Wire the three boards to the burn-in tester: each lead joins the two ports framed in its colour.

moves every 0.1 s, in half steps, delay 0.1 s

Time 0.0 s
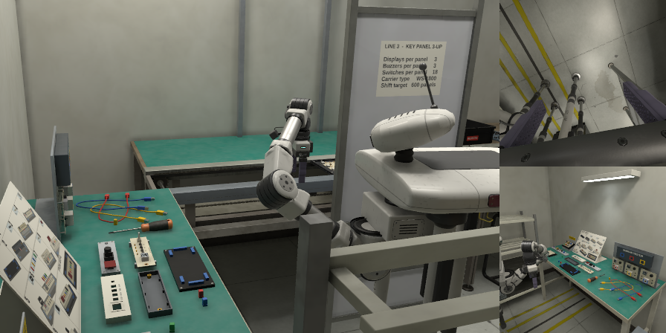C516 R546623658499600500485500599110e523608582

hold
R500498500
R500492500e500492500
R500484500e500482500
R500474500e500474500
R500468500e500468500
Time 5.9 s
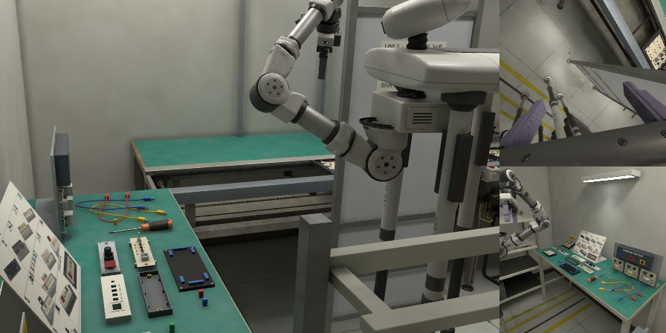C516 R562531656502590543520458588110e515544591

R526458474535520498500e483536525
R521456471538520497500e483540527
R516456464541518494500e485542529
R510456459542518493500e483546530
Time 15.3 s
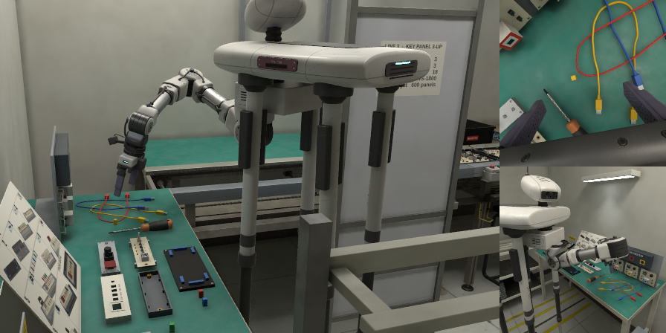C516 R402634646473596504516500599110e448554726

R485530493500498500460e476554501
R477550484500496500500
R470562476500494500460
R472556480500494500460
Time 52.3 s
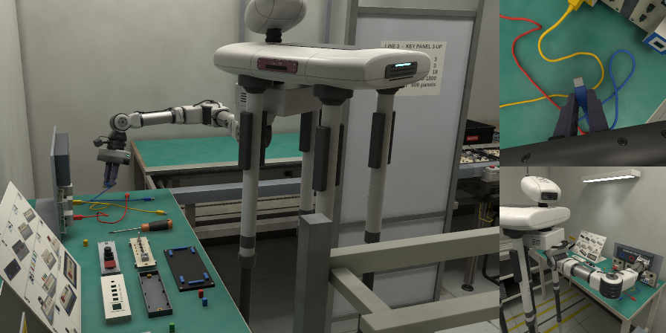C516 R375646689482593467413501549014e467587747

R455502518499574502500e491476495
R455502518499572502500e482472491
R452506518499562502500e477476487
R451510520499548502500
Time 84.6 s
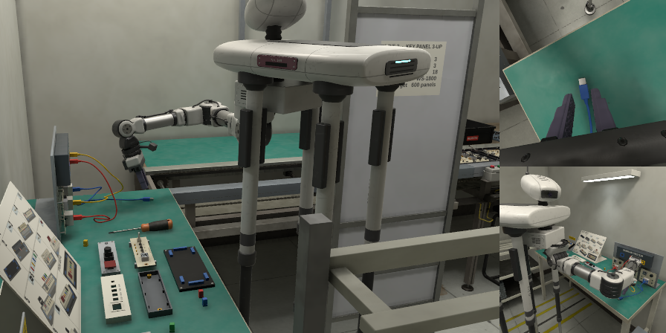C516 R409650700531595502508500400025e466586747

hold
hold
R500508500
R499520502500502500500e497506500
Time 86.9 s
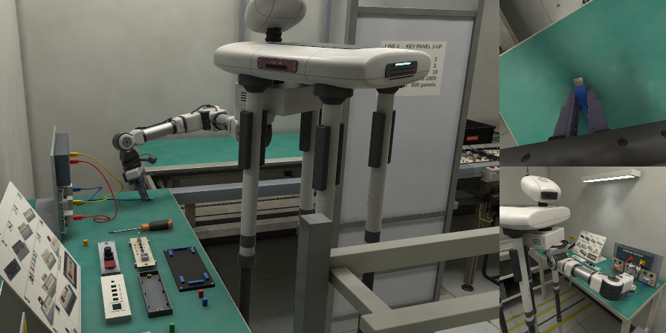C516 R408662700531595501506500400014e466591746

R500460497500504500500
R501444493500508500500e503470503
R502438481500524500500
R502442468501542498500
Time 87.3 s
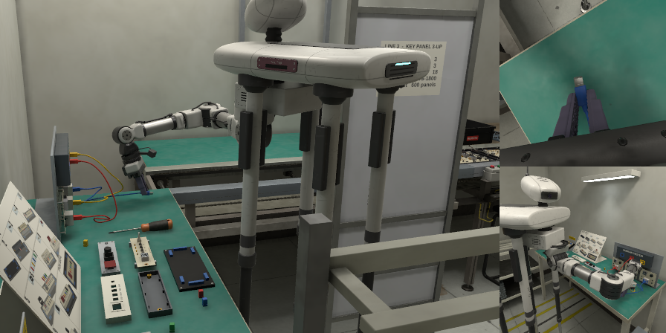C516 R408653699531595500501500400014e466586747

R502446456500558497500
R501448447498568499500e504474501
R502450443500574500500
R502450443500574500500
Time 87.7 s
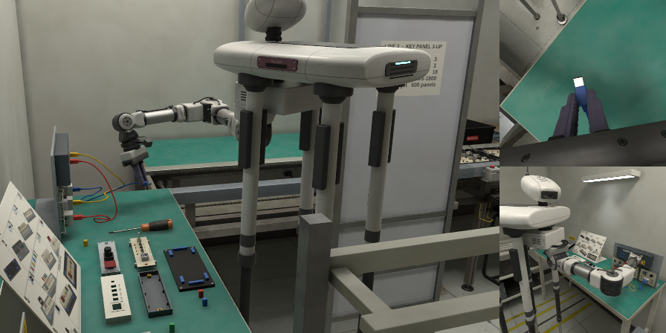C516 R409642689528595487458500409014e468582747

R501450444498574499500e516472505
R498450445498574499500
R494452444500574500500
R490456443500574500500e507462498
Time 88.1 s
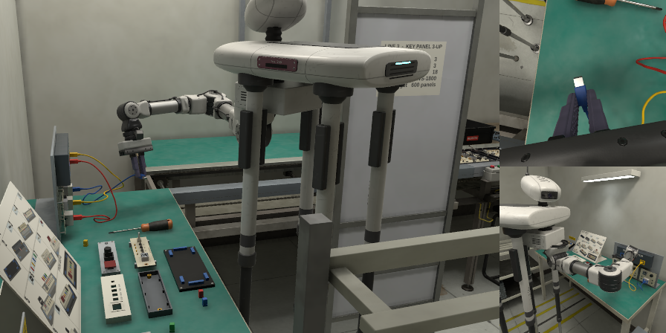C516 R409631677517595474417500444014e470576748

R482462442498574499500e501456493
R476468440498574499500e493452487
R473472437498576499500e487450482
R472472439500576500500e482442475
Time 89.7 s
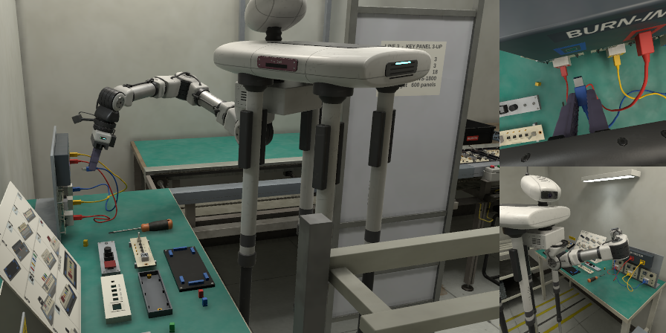C516 R376615638470595489466501594014e441558720

R489498494
hold
hold
hold
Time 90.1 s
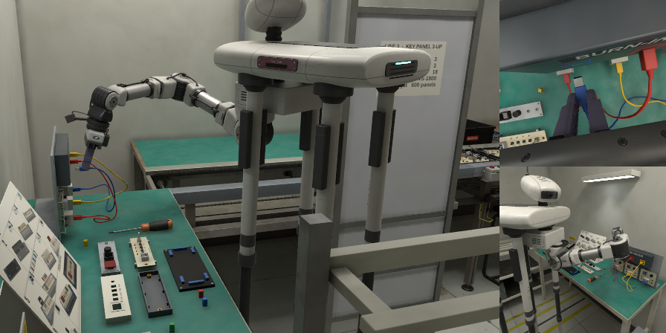C516 R374614637470595489466500594014e440558719

R494500498501500498500
R488502498501500496500
R484502497502500494500
R483502496
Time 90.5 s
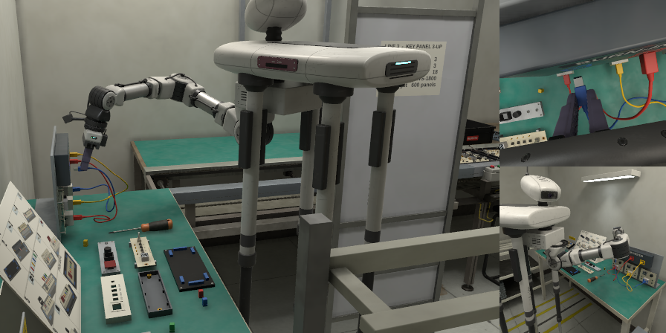C516 R372614636473596490466500594014e438559717

R481500495e491496485
R484500495
R488498496
R487500494
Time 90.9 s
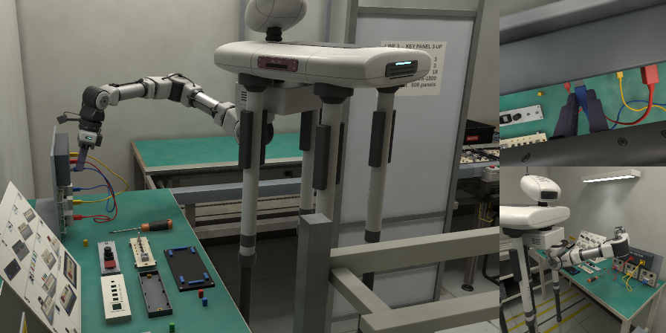C516 R369614636473596491466500594014e437558715

R490502497499500502500
R494502498
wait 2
R493502497
R488502496
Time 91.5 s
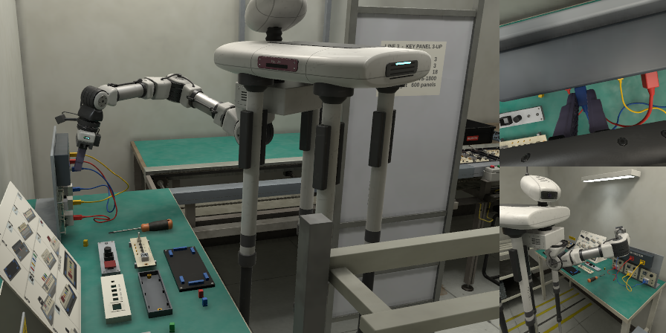C516 R368614635473596490466500594014e436559714

R481500492499500504500
R475500490498500506500
R473500491
R478500492
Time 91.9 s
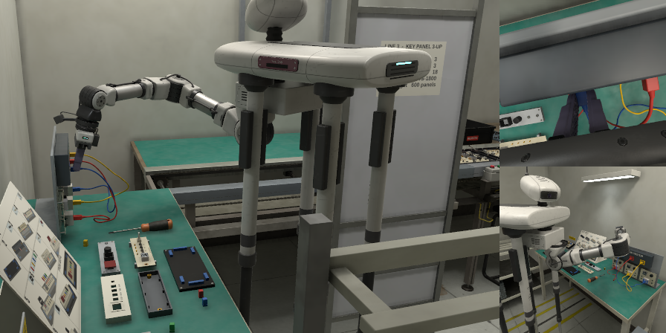C516 R366614635474596491466500594014e435559713

R475500493497500507500
hold
hold
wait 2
R484500495
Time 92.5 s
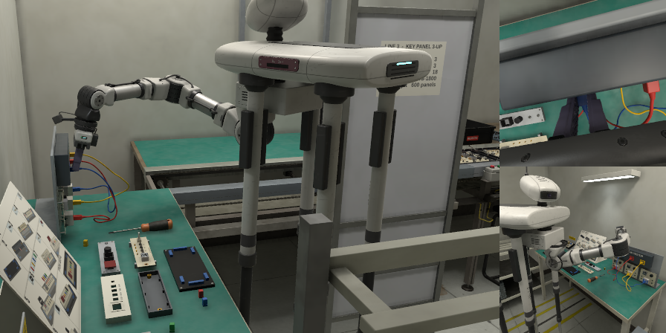C516 R366614635474596491467500594014e435560713

R490500497498500506500
R496500499
R502500501499500502500
R503500500
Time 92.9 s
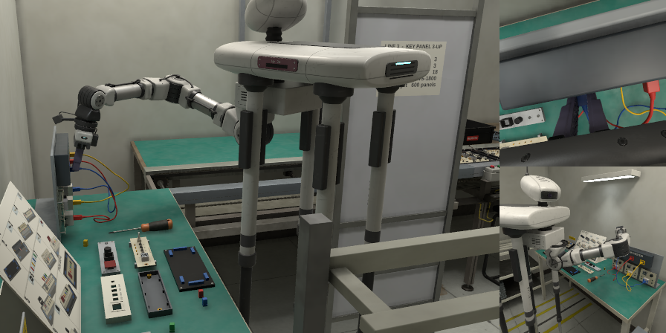C516 R366614635473596490467500594014e435559713

hold
hold
R503500500500498500514
hold
hold
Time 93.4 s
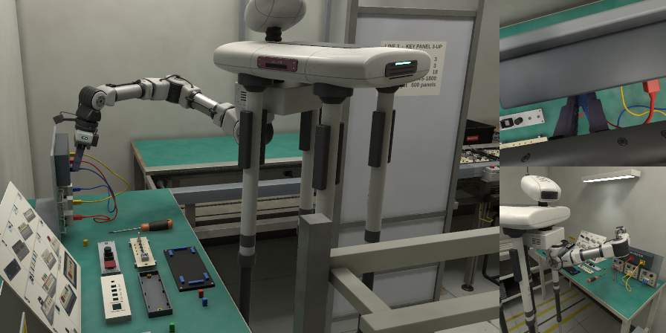C516 R366614635473596490466500594014e436560714

hold
hold
hold
hold
hold
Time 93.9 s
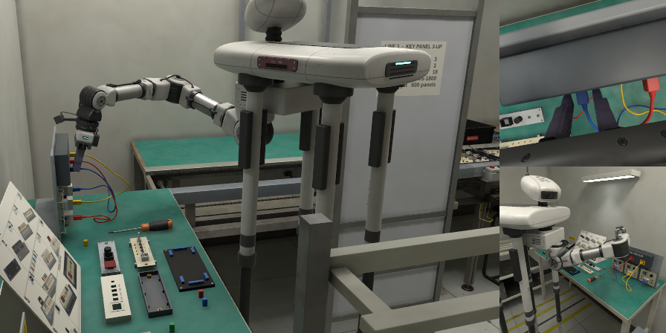C516 R367614635473596490466500594028e436560714

R502492501
R506482502e507484501
R517468504500502500500e513478506
R531462499500502500496e512486510
R546470478500506500500e503496503
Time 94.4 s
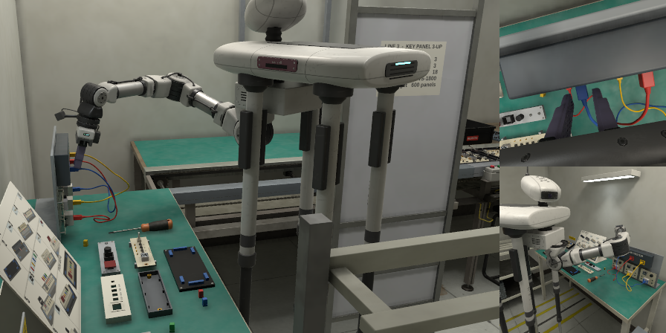C516 R369609635473596490467500594028e438556715

R555490454500512500500e486514489
R557516426501516498500e471514466
R553538409501520498500e463506444
R540562406500522500500e458508431
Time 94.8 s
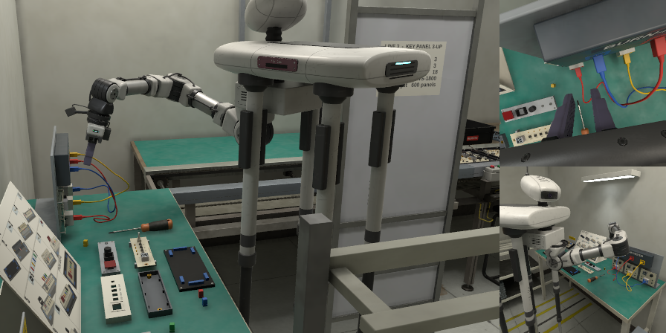C516 R381609624473596493476500597024e433558709

R525580412500522500500e457520426
R512596425498522499500e457532426
R501606434498522499500e462540433
R492610452500522500500
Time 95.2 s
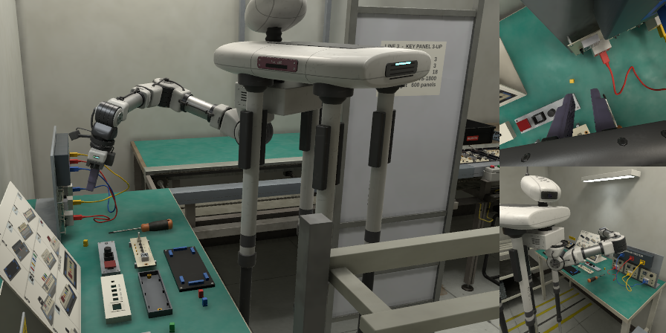C516 R386627607472596497492500600024e424564693

R484606469500520500500
R484582485500514500500
R488554493500508500500e491526482
R494524498499504502500
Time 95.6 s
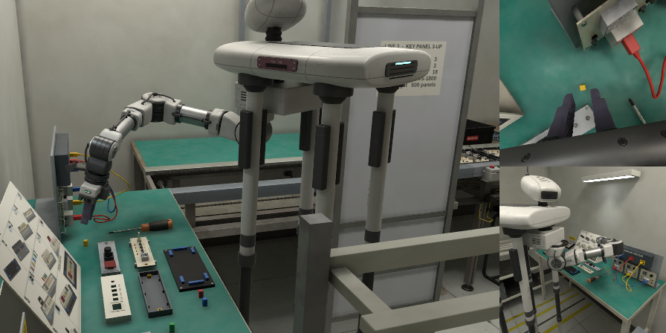C516 R383647601473596501504500600024e420574686

R498508499
hold
R500500500
hold
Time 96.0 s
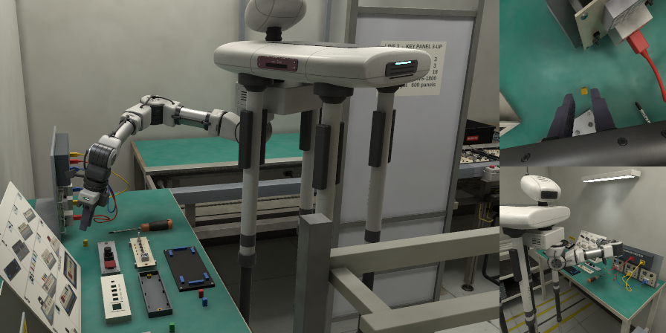C516 R383649600472596501506500600024e420574686

R501508498
R501520498
R500536500
R498544499
R498542499
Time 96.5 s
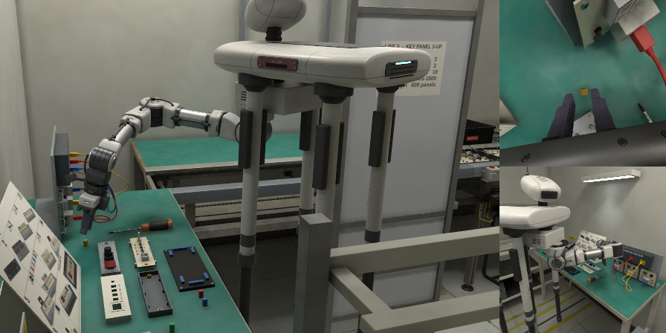C516 R383654600472596501506500600024e420578685

R500534500e498514496
R500524500e498506493
R500514500
hold
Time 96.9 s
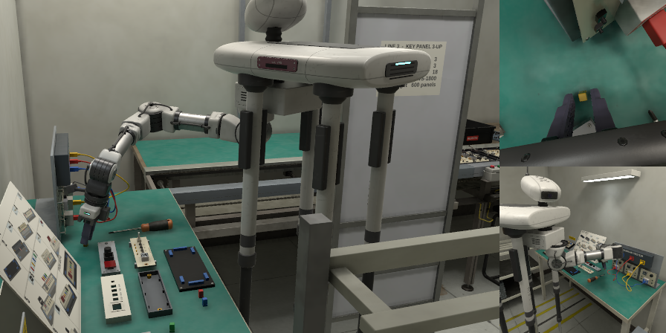C516 R383660600472596501506500600024e419580684

hold
R500500500
hold
R500500500501500498496
hold
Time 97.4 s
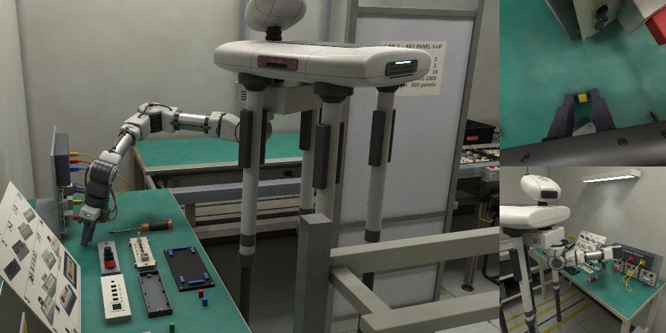C516 R383661600472596501506500600024e419580684

hold
hold
hold
R500500500499500502496
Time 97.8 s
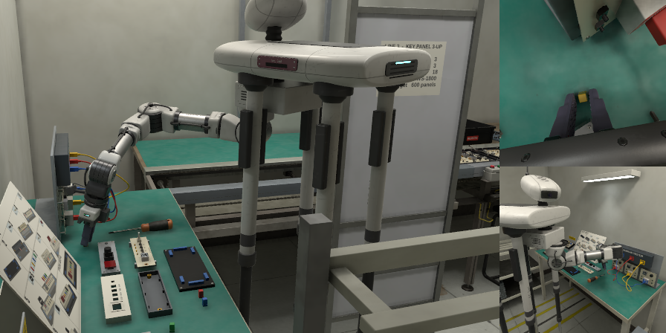C516 R383661600473596502506500600020e419581684

hold
R500500500500500500496
hold
R500500500500500500497
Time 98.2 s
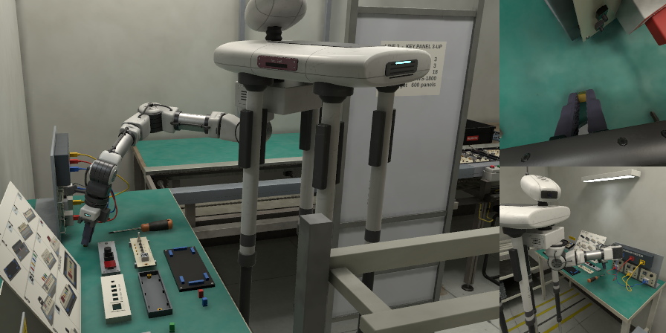C516 R383661600472596501506500600012e419581684

hold
hold
hold
R500494500500500500497
R500486500
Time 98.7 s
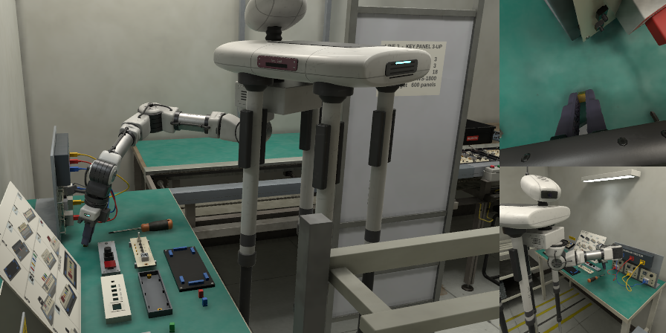C516 R383661600472596501506500600010e419580684

R503474503
R509466508
R524468522e510474529
R541476538e515474543
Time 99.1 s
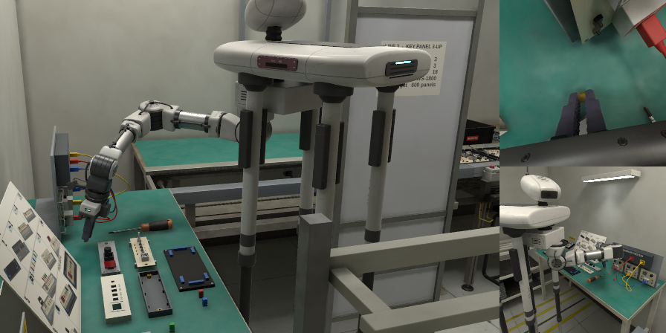C516 R384655601472596501506501600010e420577687

R555486552e520478558
R562490563e526480567
R560498572e532482575
R551500580e537486576
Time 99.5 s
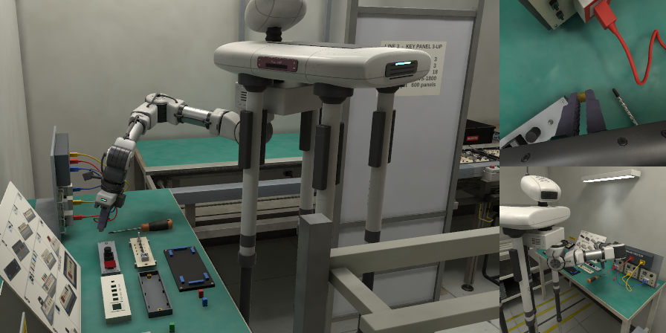C516 R396652613472596501505501600010e425572701

R537506584e541490574
R525508584e545494575
R507514577e543498565
R493518569e537502550
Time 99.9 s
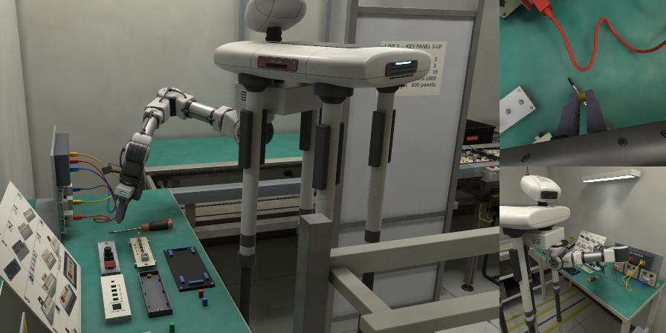C516 R403654631472596501506501600010e434571717

R486524553
R488528537
R492526519
R498522506
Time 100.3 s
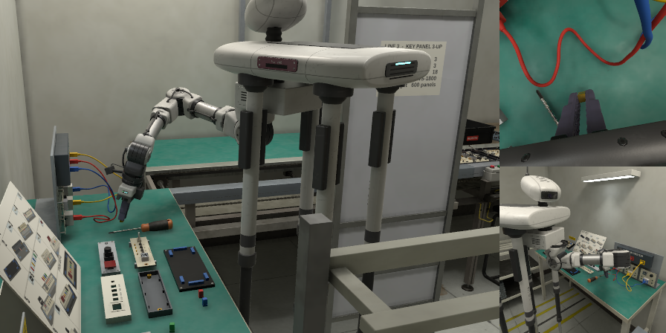C516 R400659641472596501506500600010e438573723

R500514500
R500508500
hold
hold
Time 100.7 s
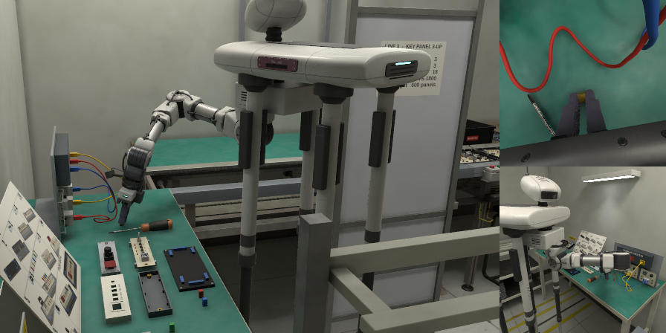C516 R400661641472596501506500600010e438575723

R500502500500500500515
hold
hold
hold
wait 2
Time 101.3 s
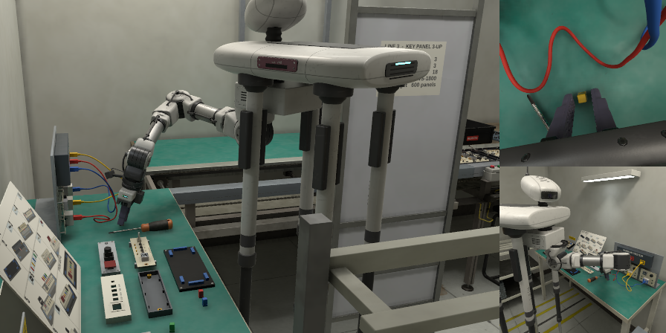C516 R400661641472596501506500600025e438575723

R500496500
R500490500
R502478501
R504462501e507474501
R512446502e513462506
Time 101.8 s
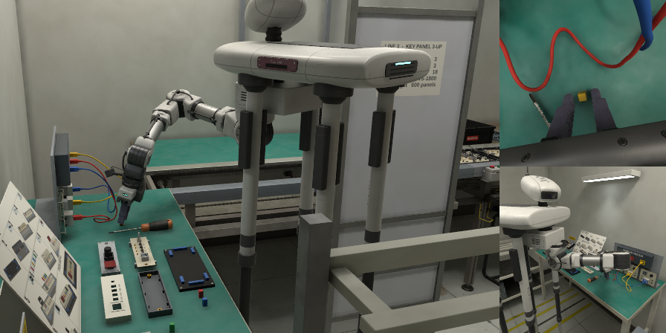C516 R400658641472596501506500600025e439572723

R523436503e521456512
R535428508e528452513
R544422510e536450519
R549422509
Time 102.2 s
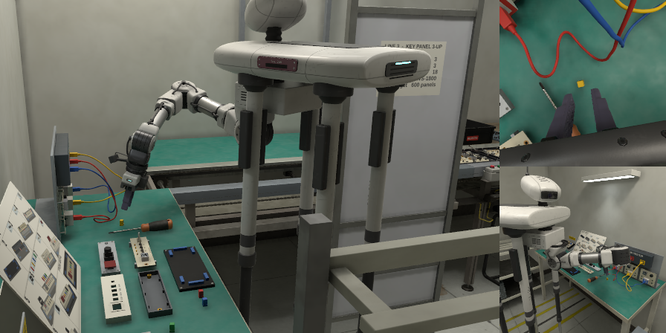C516 R406644642472596501506500600025e445562727

R548426508e532484524
R538440507e522506523
R526458506e515506517
R515478504
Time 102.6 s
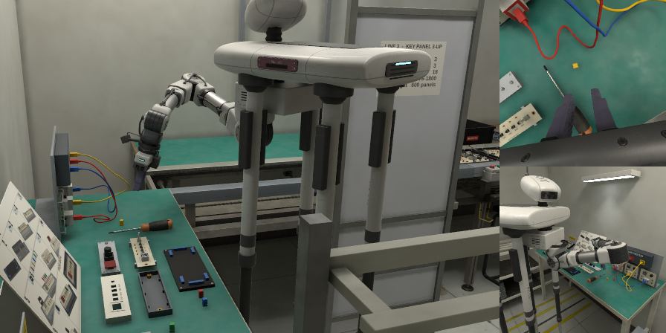C516 R415630644472596501506501600025e451560731

hold
R500498500
hold
hold
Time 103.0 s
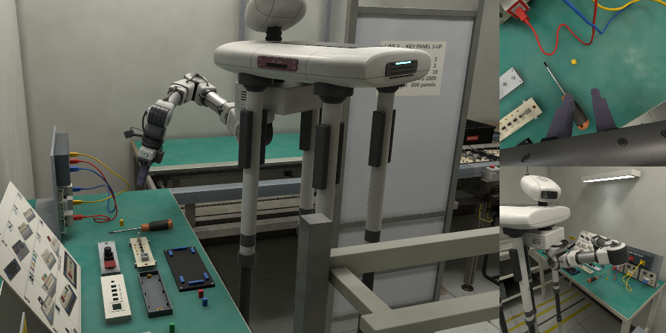C516 R416628644472596501506501600025e451560731

hold
hold
hold
hold
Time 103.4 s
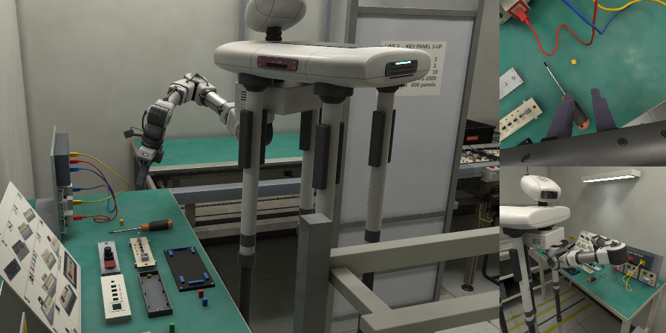C516 R416628644472596501506500600025e451560731

hold
hold
hold
hold
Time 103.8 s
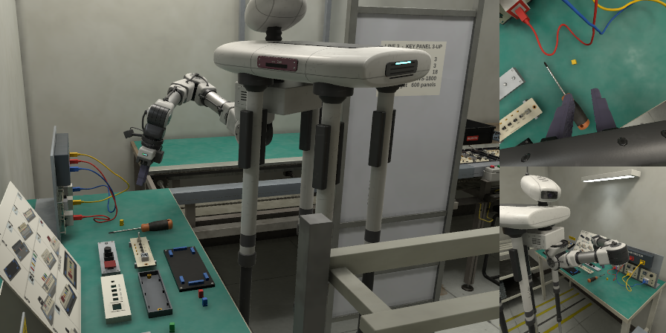C516 R416628644472596501506500600025e451560731

done
